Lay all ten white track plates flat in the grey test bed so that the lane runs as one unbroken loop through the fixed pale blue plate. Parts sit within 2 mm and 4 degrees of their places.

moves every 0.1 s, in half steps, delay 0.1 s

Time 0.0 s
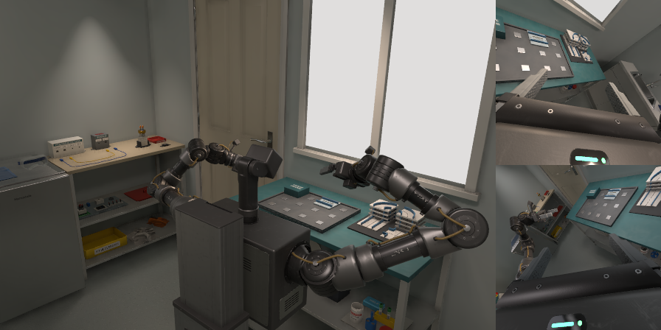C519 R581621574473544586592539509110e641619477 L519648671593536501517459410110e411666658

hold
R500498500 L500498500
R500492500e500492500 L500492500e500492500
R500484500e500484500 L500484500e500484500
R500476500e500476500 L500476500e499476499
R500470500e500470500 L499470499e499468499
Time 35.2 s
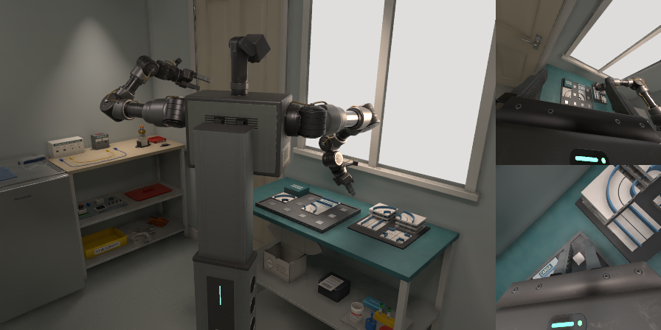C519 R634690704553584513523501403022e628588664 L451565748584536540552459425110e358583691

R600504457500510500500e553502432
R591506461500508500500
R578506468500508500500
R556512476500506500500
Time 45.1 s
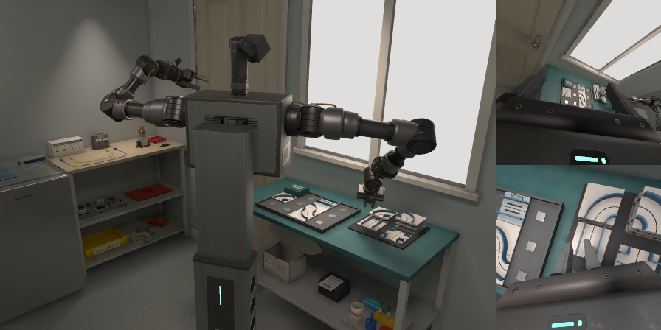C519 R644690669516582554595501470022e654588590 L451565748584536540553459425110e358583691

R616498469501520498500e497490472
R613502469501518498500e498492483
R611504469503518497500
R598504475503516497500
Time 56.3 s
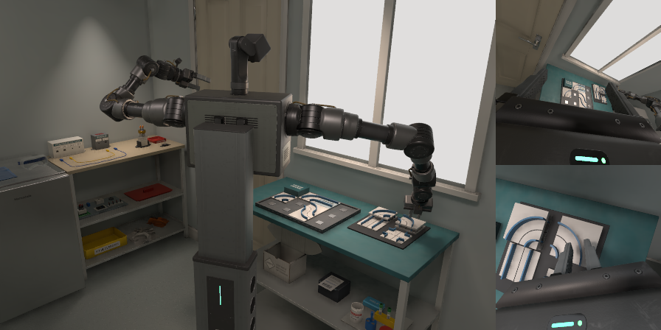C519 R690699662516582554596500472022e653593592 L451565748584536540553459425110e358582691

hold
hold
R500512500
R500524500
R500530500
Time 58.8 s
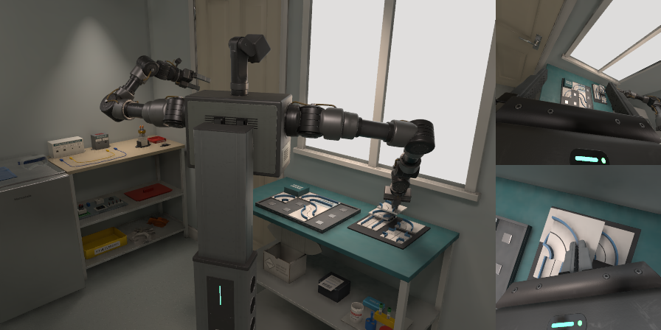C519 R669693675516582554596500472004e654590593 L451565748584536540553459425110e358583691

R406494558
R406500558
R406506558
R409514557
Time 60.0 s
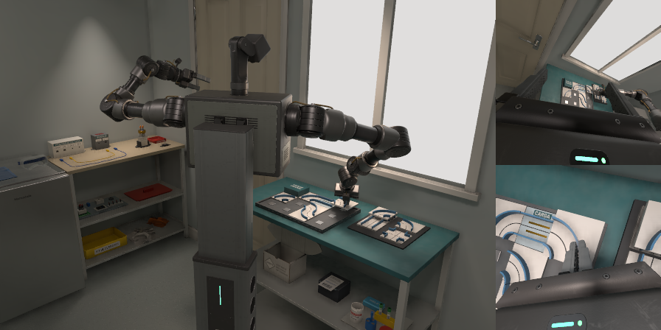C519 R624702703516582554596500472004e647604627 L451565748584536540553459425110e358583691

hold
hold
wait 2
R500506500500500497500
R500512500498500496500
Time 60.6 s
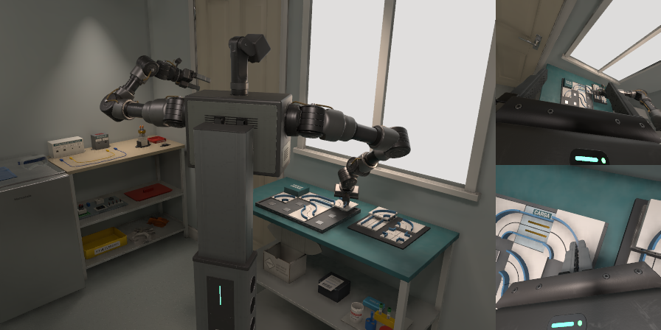C519 R624703703516582554596500472004e647604627 L451565748584536540553459425110e358583691

R498520499
R501522498
R501522498
R500518500
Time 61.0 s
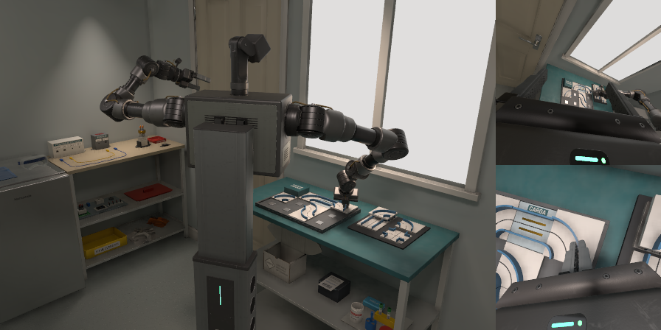C519 R624707703517583554596498472004e646606628 L451565748584536540553459425110e358583691

R500514500
R498510499
R498506499
hold
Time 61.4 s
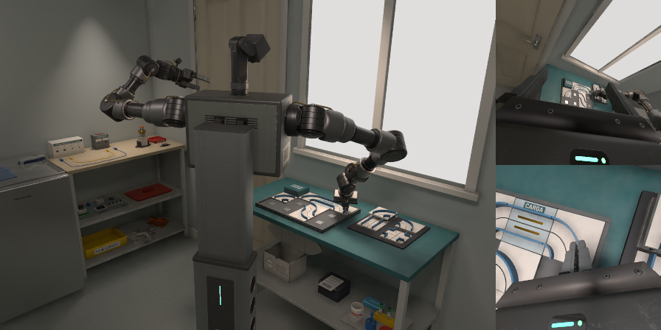C519 R624709703518582554596498472004e645609629 L451565748584536540553459425110e358583691

hold
hold
R501502498500500500511
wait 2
R502502501
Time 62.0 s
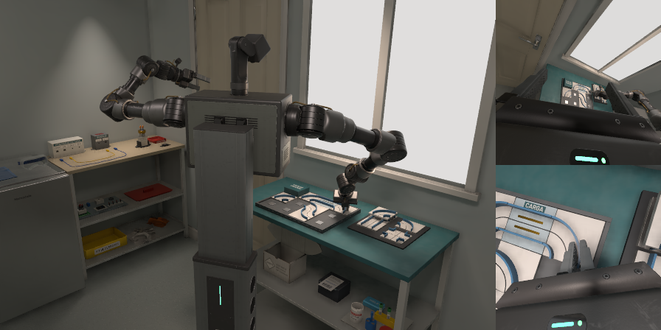C519 R624710703518582554596498472014e645609629 L451565748584536540553459425110e358583691

hold
hold
R500490500500502500500
R503474500
R513460497500510500500
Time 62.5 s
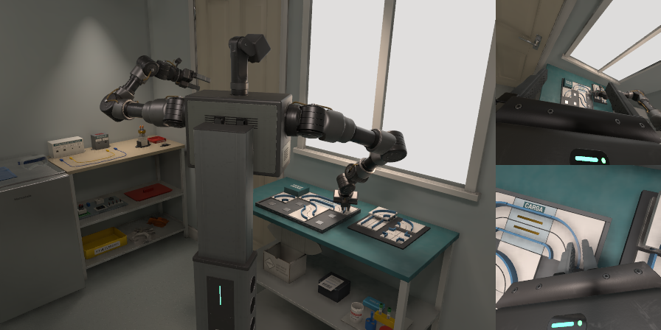C519 R624709703518582554596498471015e645609629 L451565748584536540553459425110e358583691

R525456495500520500500
R538458492500530500507
R543466489500534500500
R546472488500538500500e505482504
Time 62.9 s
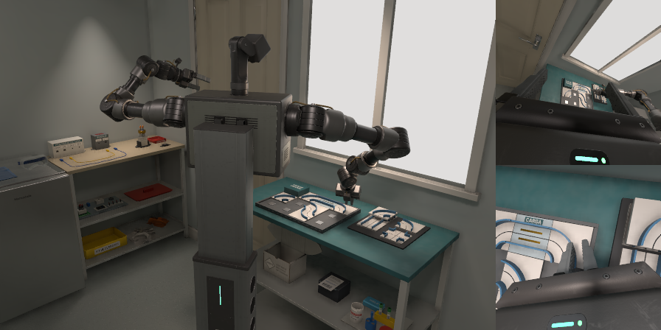C519 R629701702525582551591498459015e647604627 L451565748584536540553459425110e358583691

R549476488500540500500e501488508
R549482488500538500500e500492510
R549484488500538500500e498494512
R547486487500538500500
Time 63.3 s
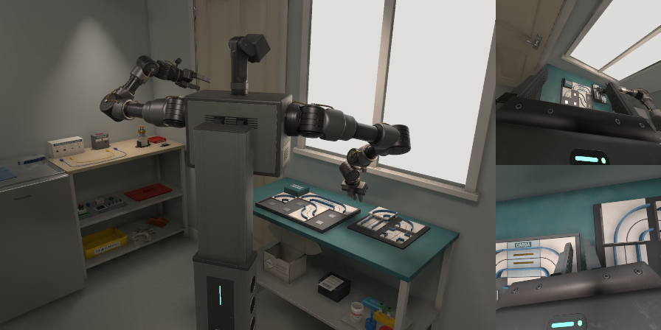C519 R639695700538582543576499435022e647601628 L451565748584536540553459425110e358583691

R547490487500540500500
R545496486500540500500
R545500486500538500500
R545502486500538500500
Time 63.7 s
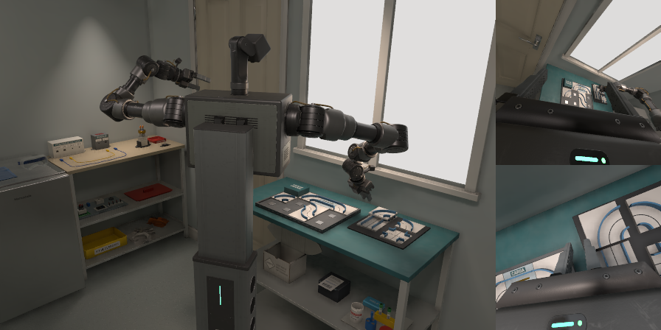C519 R648693697548582531555499417022e646602631 L451565748584536540553459425110e358583691

R544504487500540500500
R543508486500538500500
R539510488500534500500
R533512488500528500500
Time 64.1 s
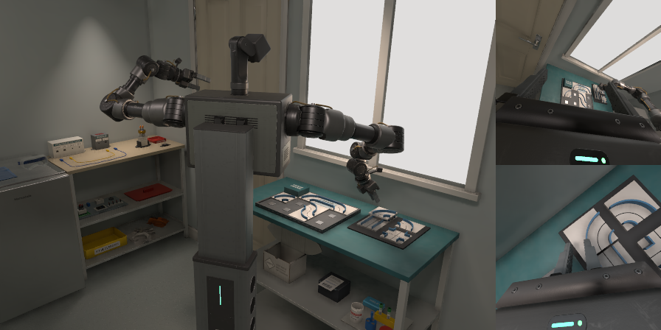C519 R658694694554582517530500405022e644604635 L451565748584536540553459425110e358583691

R526516490501522498500
R516518493501514498500
R507516498500506500500
R502512501
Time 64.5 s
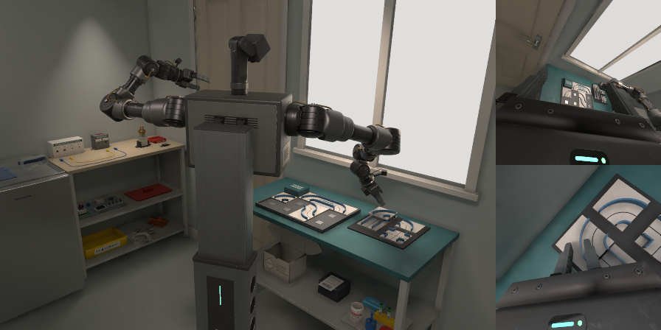C519 R664698692557582508514500401022e642606637 L451565748584536540553459425110e358583691

hold
hold
hold
hold
hold
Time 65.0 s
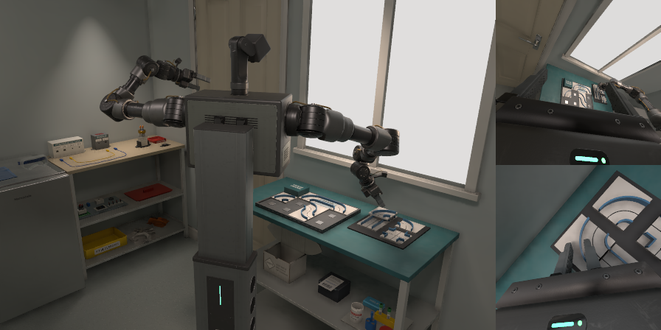C519 R664699692556582507513500401022e641607638 L451565748584536540553459425110e358583691

R500512500
R500524500
R500530500
R500526500
R501520498
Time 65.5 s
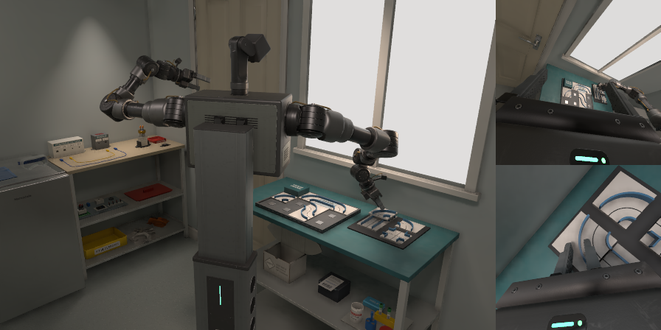C519 R664703692556582507513500401022e640609638 L451565748584536540553459425110e358583691

R500512500
R500504500
hold
R500500500500500500478
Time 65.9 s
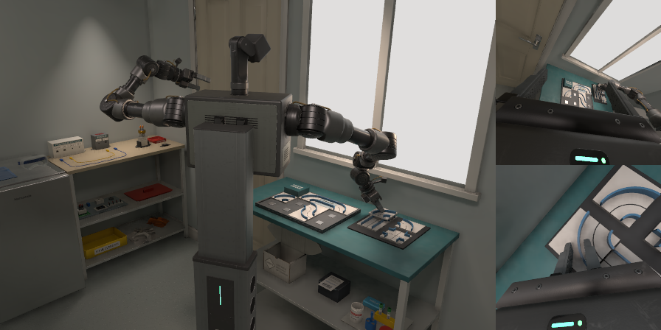C519 R664706692556582507513500401022e640611639 L451565748584536540553459425110e358583691

hold
hold
hold
hold
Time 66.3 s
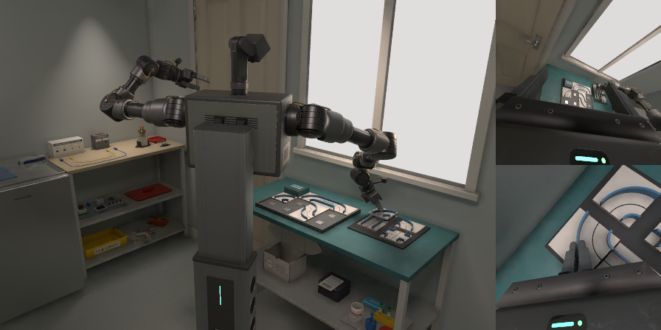C519 R664706692556582507513500401004e639611639 L451565748584536540553459425110e358583691

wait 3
R497480500
R492462501500496500500e511474499
R470456509500488500500
R439460515500478500500
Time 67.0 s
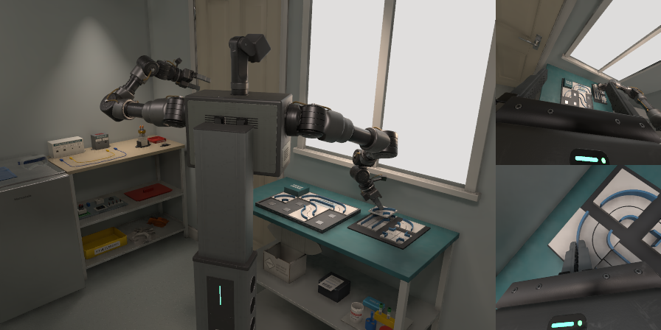C519 R663703692556582508514500401004e641608638 L451565748584536540553459425110e358583691

R411470523500470500500
R396480529500464500500
R389488531500462500500
R389490531500462500500
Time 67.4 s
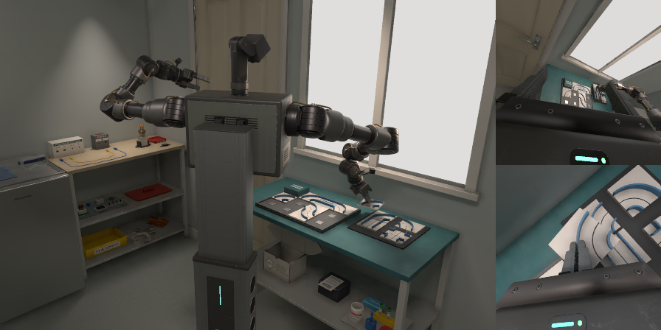C519 R646696697553582520534500406004e641606640 L451565748584536540553459425110e358583691

R391492529500462500500
R391492529500462500500e474504541
R389494528500462500500
R389496528500462500500
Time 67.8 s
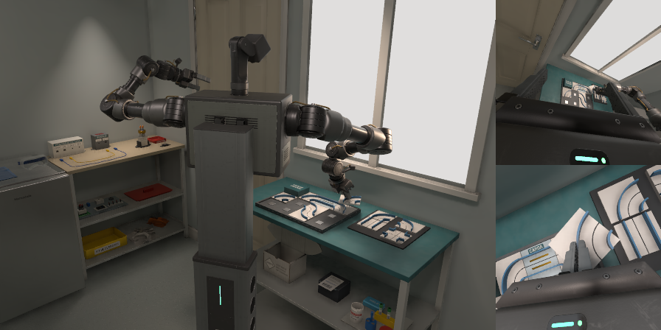C519 R623694703546582534559500419004e636608647 L451565748584536540553459425110e358583691

R388500530500462500500
R388500530500460500500
R386502528500460500500
R388504527500462500500e457510543
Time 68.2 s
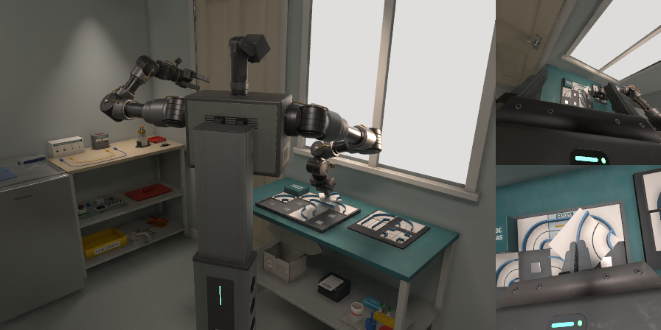C519 R599694709535582545579500439004e628611656 L451565748584536540553459425110e358583691

R386506525499462502500e456508541
R385506527500460500500e455508538
R388510527500462500500e455508536
R386512525502462501500e454506534
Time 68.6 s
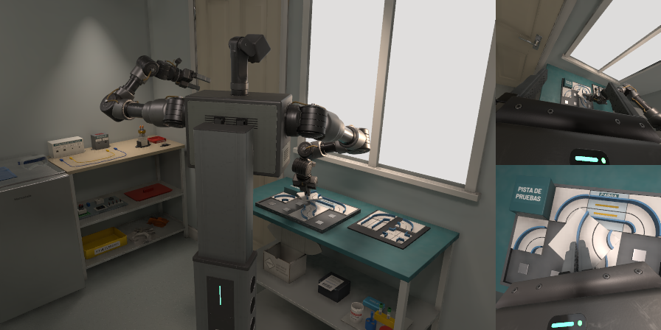C519 R575695715521582553593499464004e619613664 L451565748584536540553459425110e358583691

R387512524500462503500
R387514524499462502500
R396514523500464500500
R408514520502468501500
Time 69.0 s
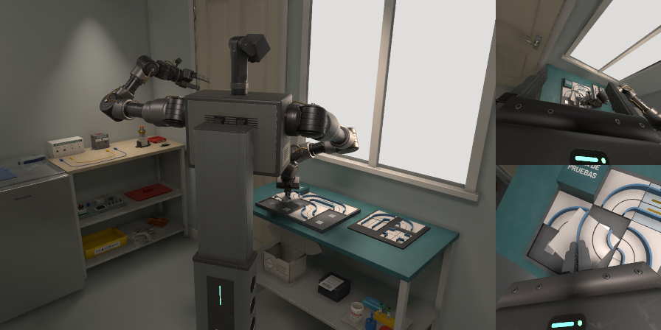C519 R551698720505582556600500491004e608615672 L451565748584536540553459425110e358583691

R428512516502474501500
R446512512500480500500
R469512506500488500500
R486510501
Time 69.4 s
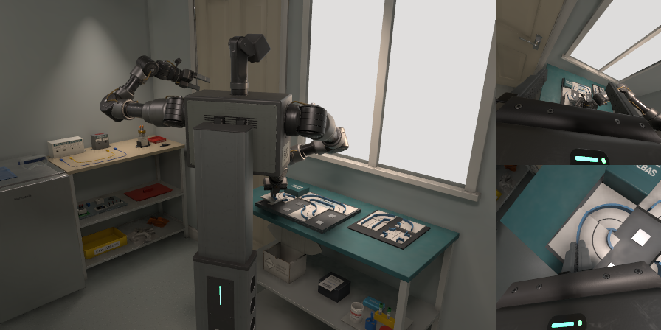C519 R535701724494582557599500511004e599616677 L451565748584536540553459425110e358583691

R497506500
hold
hold
hold
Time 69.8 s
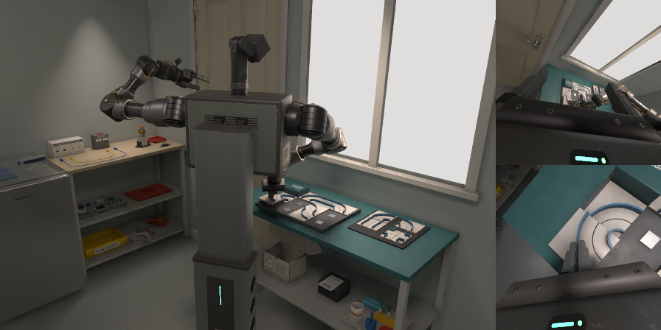C519 R533703724493582557599500513004e597616677 L451565748584536540553459425110e358583691

hold
R501504498500500503500
R503512500501498506500
R503520500
R500524500499500502500
R500522500
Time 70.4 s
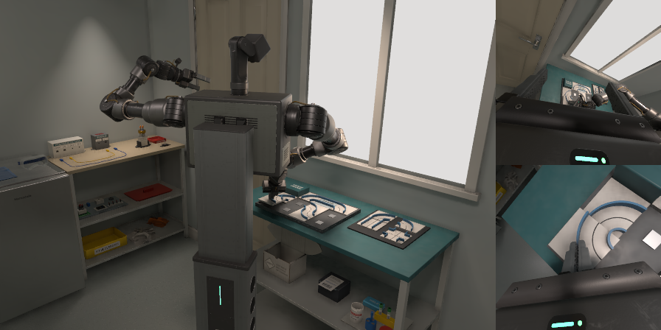C519 R533705725490582557599502513004e599617676 L451565748584536540553459425110e358583691

R500518500
R500514500
R498510499
R501506498
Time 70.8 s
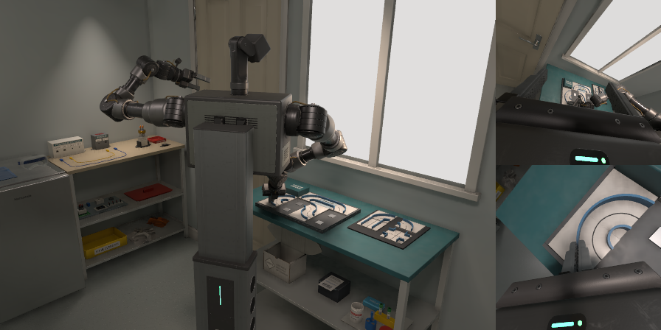C519 R533709725491582556599502513004e597619675 L451565748584536540553459425110e358583691

hold
hold
R501502498500500500511
hold
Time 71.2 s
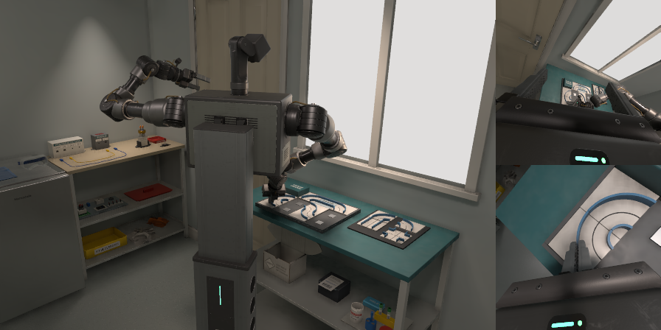C519 R533709725491582557599502513004e597620675 L451565748584536540553459425110e358583691

hold
hold
R500498500
R504484498
R512466495500504500500
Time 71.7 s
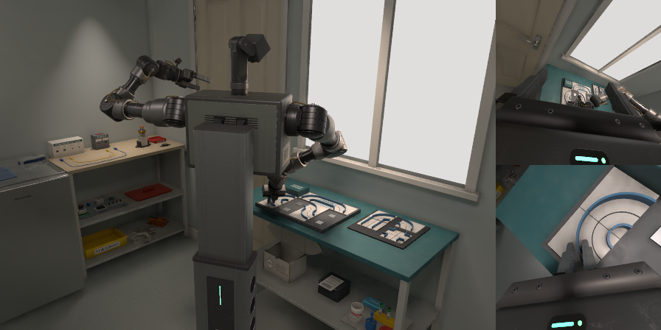C519 R533710724491582556599502513015e597620675 L451565748584536540553459425110e358583691

R538460485500510500500e535476495
R564464472498514499540
R588472459498520499540
R601478453498524499540
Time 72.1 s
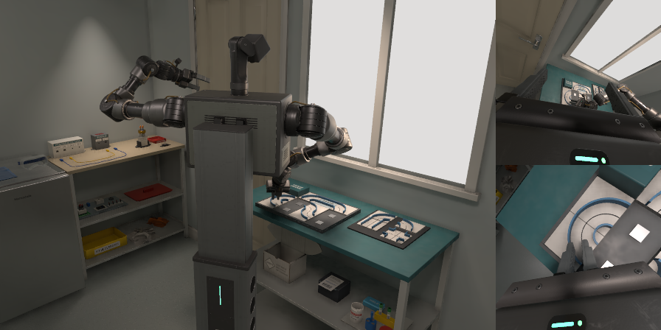C519 R540703721494582557600502507015e604616674 L451565748584536540552459425110e358583691

R605482451498524499540
R609486449497524500500e573480449
R607488451500526500500e570478446
R606490450498526499500
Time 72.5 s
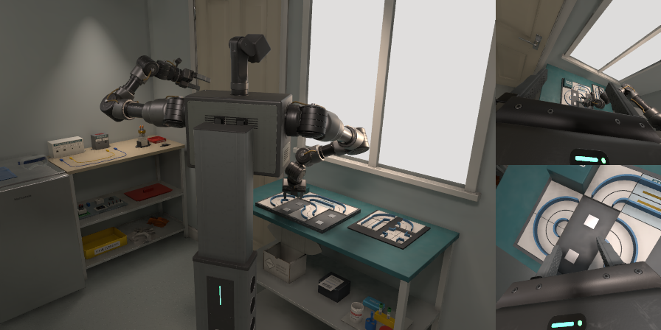C519 R562698711504583556599502490070e620612663 L451565748584536540552459425110e358583691

R606492450498524499500
R606494450498524499500
R607498448498526499500
R607500448497526500500e555476424
